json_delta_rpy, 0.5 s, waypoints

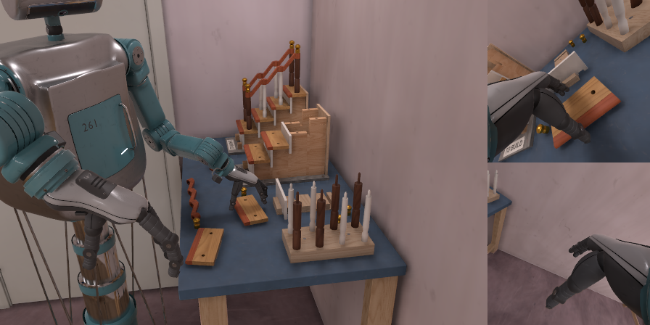R 548 -459 1257, 5 2 -100, 96 26 6, 96, tips 15 -12 123, 21 106 124, 4 106 125. L 404 271 911, 3 2 -100, -77 -64 -3, 95, tips 15 8 124, 21 -102 125, 4 -102 126. Base. Camera 863 -806 1597, -36 83 -42, 92 38 -4

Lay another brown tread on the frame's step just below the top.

{"left": {"position": {"x": 0.5, "y": 0.9, "z": -16.2}, "rotation": {"roll": 0.0, "pitch": -0.1, "yaw": 0.0}, "grip": 0.83, "thumb": {"thumb_x": 0.2, "thumb_y": -9.6, "thumb_z": 0.2}, "index": {"index_x": -0.1, "index_y": 8.0, "index_z": 0.2}, "middle": {"middle_x": 0.0, "middle_y": 7.1, "middle_z": 0.0}}, "base": {"forward": -0.1, "left": 0.2, "turn_left": 0.0}}
